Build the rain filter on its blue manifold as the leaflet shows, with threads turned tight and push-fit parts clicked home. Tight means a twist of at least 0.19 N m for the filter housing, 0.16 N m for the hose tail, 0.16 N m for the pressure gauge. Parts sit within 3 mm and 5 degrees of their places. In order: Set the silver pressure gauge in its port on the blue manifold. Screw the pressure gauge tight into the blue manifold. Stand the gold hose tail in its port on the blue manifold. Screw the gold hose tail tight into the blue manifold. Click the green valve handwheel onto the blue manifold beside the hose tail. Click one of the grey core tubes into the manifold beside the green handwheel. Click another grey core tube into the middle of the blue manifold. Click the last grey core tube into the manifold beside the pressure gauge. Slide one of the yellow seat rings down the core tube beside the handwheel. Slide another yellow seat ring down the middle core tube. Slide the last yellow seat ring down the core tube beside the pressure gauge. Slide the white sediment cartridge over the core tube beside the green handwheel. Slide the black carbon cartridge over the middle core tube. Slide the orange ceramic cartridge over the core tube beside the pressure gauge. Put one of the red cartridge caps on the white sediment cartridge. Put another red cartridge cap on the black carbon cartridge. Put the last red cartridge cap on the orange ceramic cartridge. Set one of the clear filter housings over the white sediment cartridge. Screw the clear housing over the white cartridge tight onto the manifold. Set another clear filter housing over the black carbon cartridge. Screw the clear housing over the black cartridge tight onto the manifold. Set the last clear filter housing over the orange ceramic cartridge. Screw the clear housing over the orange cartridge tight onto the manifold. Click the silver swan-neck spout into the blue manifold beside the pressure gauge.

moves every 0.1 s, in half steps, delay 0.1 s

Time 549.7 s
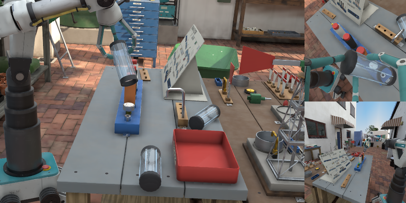C521 R476574573518579559526554420057t500467698i531519699m469519699e385553510

R522436623544512515500t500521495i465483488
R520436625543512517500
R520436625543510517500
R520436625543510517500
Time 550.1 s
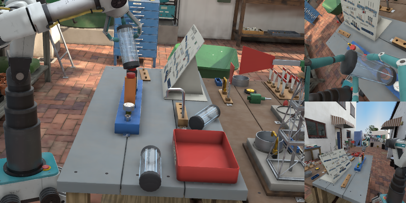C521 R480563593516565574515573433057t500467698i531519699m469519699e394553510

R520440625545510518500
R522444625546510520500e552508507
R519464618545508520500
R518494608539506518500
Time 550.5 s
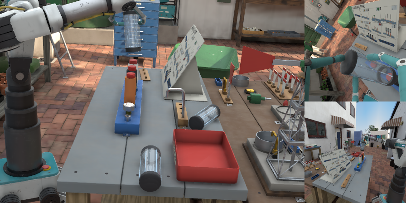C521 R484553614514547587504588452057t500467698i531519699m469519699e402553511

R514532584530504514500
R506564557518504509500i464483488m536484488
R500580533
R498576516
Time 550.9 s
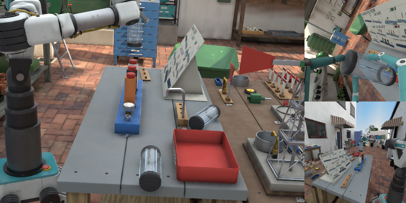C521 R486557627513534593495594466057t500467698i531519699m469519699e404554511

R497556505
R497532503
hold
hold
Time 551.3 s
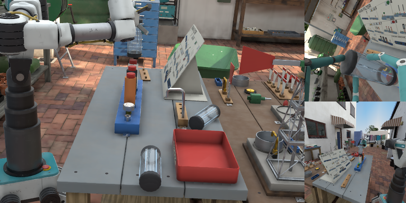C521 R486566628513533593495594467057t500467698i531519699m469519699e403555511

hold
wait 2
Rt500520496i463484488
R496496501
R494496500
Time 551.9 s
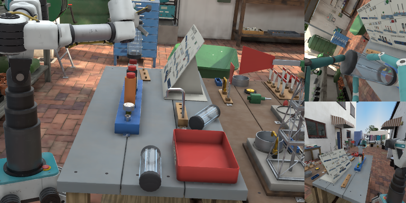C521 R486566628513533593495594467057t500467698i531519699m469519699e403555511

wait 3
R498498501
hold
hold
R498506501
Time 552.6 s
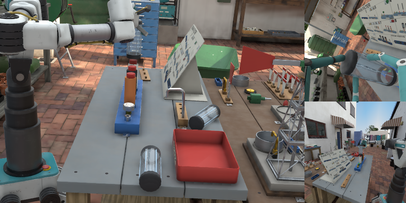C521 R486566628513533593495594467057t500467698i531519699m469519699e402555511

R498514501
R497520503
R496526501m537484488
R496538501
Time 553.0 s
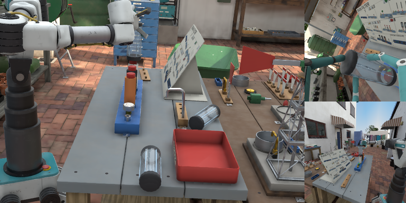C521 R486569628513533593495594467057t500467698i531519699m469519699e402555511

R496556501e494514500
R498574501
R498588501
R498596501500500500500
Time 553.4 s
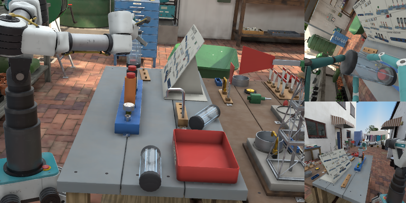C521 R486580628513533593495594467057t500467698i531519699m469519699e401557511

R498598501t500519496i462484487m537484487
R496590501
R496578501
R496558501
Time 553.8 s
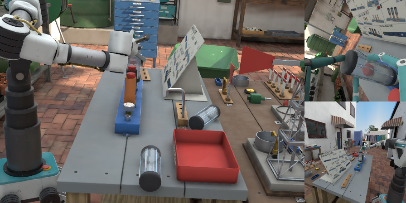C521 R486595628513533594495595468057t500468698i531520699m469519699e402558511

R498542501
hold
R498510501
hold
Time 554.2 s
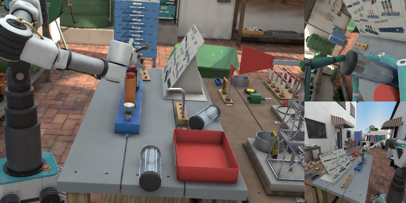C521 R486600628513533594495595468058t500467698i531520699m469519699e403559511

R498500501
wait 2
Rt500509498i480492495m520492495
Rt500501500i499500500m500500501
Rt500499500i501500500m499500500
Rt500499500i501501500m499501500
Rt500499500i501501500m499501500
Rt500498500i501502500m498502500
Rt500490500i508505500m493505500
Rt500487501i508504500m492505500
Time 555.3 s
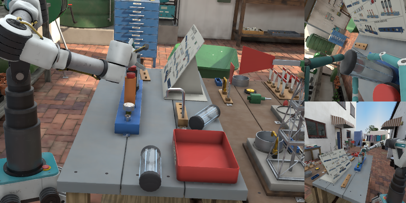C521 R486601628513533594495594467065t500463698i534521699m465521699e403559511

Rt500491501i506502500m495502500
R498496501
R498486501t500501500
R498466501
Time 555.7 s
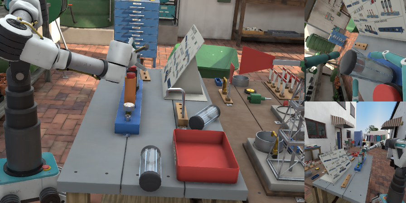C521 R486601628513533593495594467082t500452699i541524699m459524699e403559511

R498436501e490498499
R498408501e488496499
R497404503
R497420503
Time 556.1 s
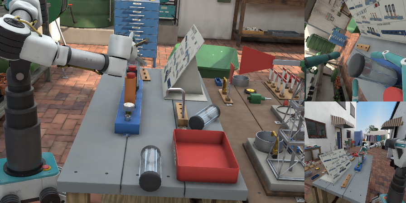C521 R486591628513533593495594467082t500453699i541524699m459524699e402558511

R497446503492494490500
R497464503478486474500
R499476506463478458500
R498482508454472447500
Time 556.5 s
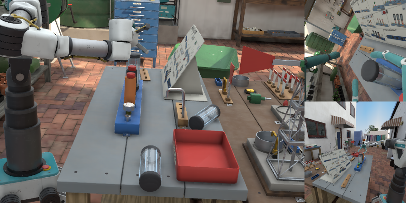C521 R486583628512538592503592462082t500453699i541524699m459524699e404556511

R498486508450466446500
R498488508448462445500
R500490508449458450500
R500492508448456452500
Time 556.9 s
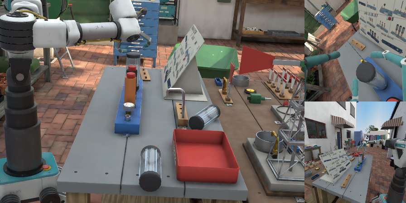C521 R486582629511558581537573443082t500453699i541524699m459524699e413553513

R500492508450452454500
R499494510449448456500
R499496510451446459500
R499498512450442462500
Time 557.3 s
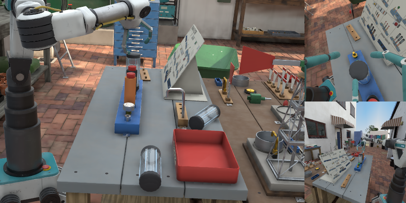C521 R486583629508576565568543441082t500453699i541524699m459524699e427551517

R499498512451440467500
R499500512450438471500
R499500512451436473500e593478555
R499502512452436477500e589476558
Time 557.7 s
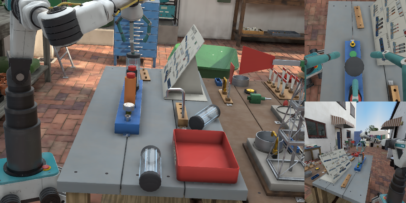C521 R486584629505589545590515459082t500453699i541524699m459524699e443549526

R497502512453434482500e583474562
R499506512454432486500e582472568
R499506512455430491500
R499508512454430494500
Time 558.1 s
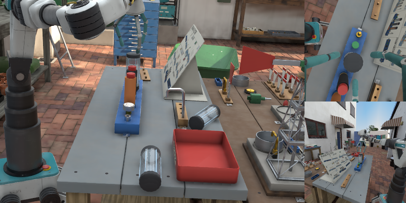C521 R486586629502597522600499493082t500453699i541524699m459524699e457544537

R498512510459438498500
R498520510471454499500
R499530506484472500500
R495540503
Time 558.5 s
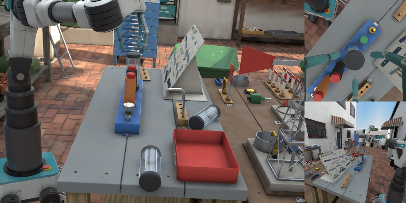C521 R486589630500600502597500525082t500453699i541524699m459524699e465542546

R496540501
hold
R498512501
hold
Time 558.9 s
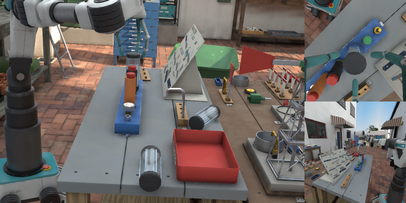C521 R486594629500600500596500529082t500453699i541524699m459524699e465543546

hold
hold
Rt500503500i498498500m502499500
Rt500508500i493495500m507496500
Rt500512500i490494500m510494500
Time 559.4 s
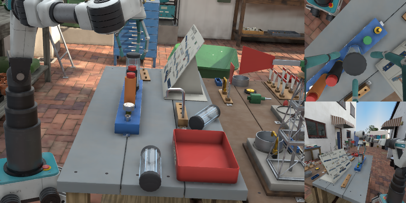C521 R486595629500600500596500529079t500454699i540523699m460523699e465544546

Rt500512500i490494500m510494500
Rt500511500i490494500m510494500
Rt500504499i495497499m505497499
Rt500511497i487493496m514492496
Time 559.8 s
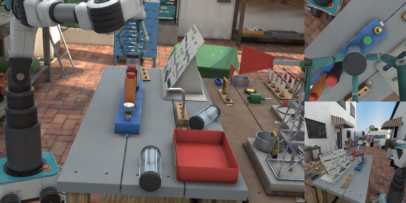C521 R486595629500600501596500529053t500466700i528516699m471517700e465544546

Rt500521494i475486492m526485491
R498496501498508500500t500527492i469482489m532481488
R498496501498546500500
R498496501500592500500e495496495
R498496501500628500500m530480489
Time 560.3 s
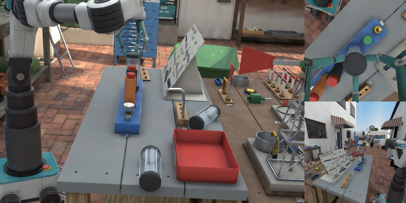C521 R486595629500600500598500518050t500468698i527515698m473517698e466543546

R498496501500646500500
R498496501500652500500e495492497
R498498501500654500500
R498498501500654500500
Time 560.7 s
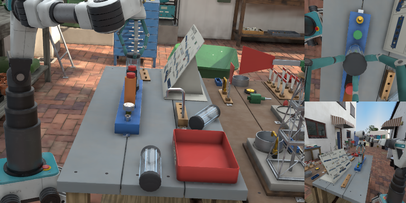C521 R486595629500600500583500444050t500468698i526516698m473516699e465542546

R498498501500652500500
R497496503500652500500
R497496503500654500500e497494497
R497496503500654500500
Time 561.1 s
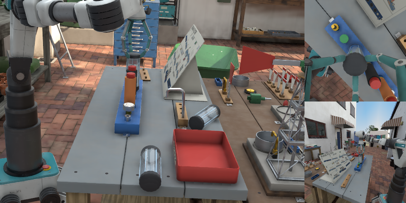C521 R486595629500600500515500401050t500469698i526516698m473517699e465542546

R497496503500654500500
R497498503500654500500i471480489m531479488
R497496503500654500500e495494495
R497496503500654500500
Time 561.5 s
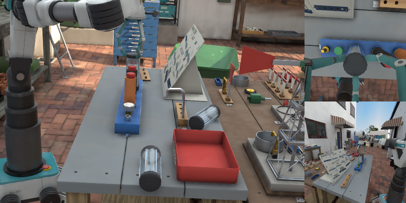C521 R486595629500600500437500423050t500469698i526516698m473517699e465541546

R499496504500654500500
R499498504500654498500
R499498504500654498500e494496492
R499496504500652498500i469481489m529478489
